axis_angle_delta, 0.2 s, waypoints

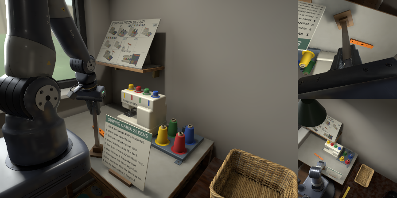R 310 107 217, 23 13 -96, -51 86 -1, 20. Base. Camera -62 -491 520, 73 59 -33, 64 -77 4

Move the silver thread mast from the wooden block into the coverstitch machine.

position: 0.0 0.0 5.0; gripper: 1.2
base: 0.0 0.0 0.0
